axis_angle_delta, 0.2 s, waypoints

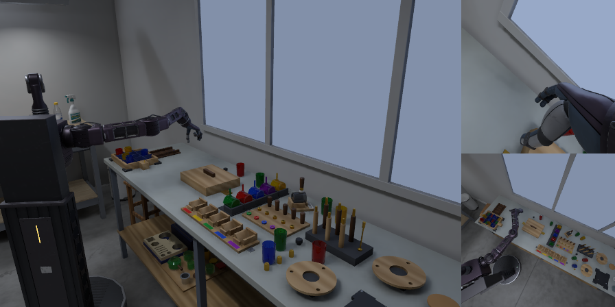R 498 -638 194, 0 0 -100, 56 -83 0, 59, tips 13 4 104, 20 75 105, 5 75 105, -8 34 56, -18 33 50. Base. Camera -1447 -774 732, 95 -4 -31, -5 -100 -2

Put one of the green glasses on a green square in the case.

position: 0.0 -0.1 0.0; rotation: 0.51 -0.86 -0.04 0.1; thumb: 0.0 0.0 0.0; index: 0.0 0.1 0.0; middle: 0.0 0.0 0.0; little: 0.0 0.0 0.0
base: -2.4 -2.3 0.0
